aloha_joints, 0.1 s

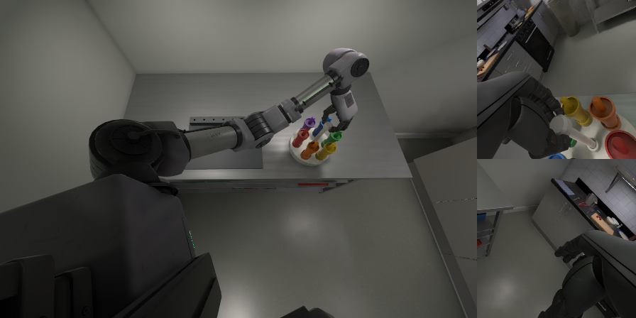R joints -9 120 130 72 -39 61, 486 -386 1225, 0 0 -100, 100 0 0, 96, tips 15 -12 123, 26 105 124, 5 106 125, -16 106 122, -40 102 103. L joints 53 10 67 45 -107 -63, 640 254 1066, 0 0 -100, -28 96 0, 26, tips 14 -24 125, 22 -65 126, 5 -64 126, -12 -43 55, -28 -40 51. Torso joints 766. Base. Head 69 69. Camera 180 52 1613, 13 34 -93, 93 -36 0
[0.917, 0.172, 1.173, 0.784, -1.866, -1.095, 0.27, 0.014, -0.024, 0.125, 0.022, -0.065, 0.126, 0.005, -0.064, 0.126, -0.012, -0.043, 0.055, -0.028, -0.040, 0.051, -0.159, 2.095, 2.261, 1.261, -0.682, 1.067, 1.00, 0.015, -0.012, 0.123, 0.026, 0.105, 0.124, 0.005, 0.106, 0.125, -0.016, 0.106, 0.122, -0.040, 0.102, 0.103, 0.766, 0.000, 0.000, 0.000, 1.199, 1.199]

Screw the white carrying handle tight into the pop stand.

[0.940, 0.169, 1.130, 0.787, -1.886, -1.154, 0.27, 0.014, -0.024, 0.124, 0.022, -0.065, 0.126, 0.005, -0.065, 0.125, -0.012, -0.042, 0.056, -0.027, -0.040, 0.051, -0.159, 2.095, 2.261, 1.262, -0.681, 1.066, 1.00, 0.015, -0.012, 0.123, 0.026, 0.105, 0.124, 0.005, 0.106, 0.125, -0.016, 0.106, 0.122, -0.040, 0.102, 0.103, 0.766, 0.000, 0.000, 0.000, 1.198, 1.199]
